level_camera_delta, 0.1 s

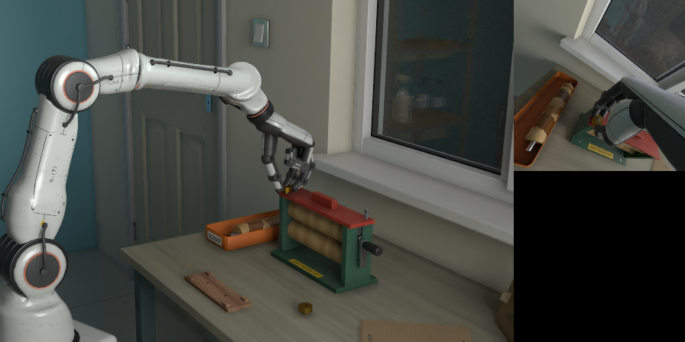R 72 542 1817, 0 100 1, 89 0 46, 17, tips 11 47 175, 34 81 177, 9 89 179, -14 59 82, -31 59 74. Base. Camera 1485, 0 27 96, 100 -1 0

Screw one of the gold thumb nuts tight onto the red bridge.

R501500497499533500484t520534487i497488495m498477490r499501498l500501498 B500500500
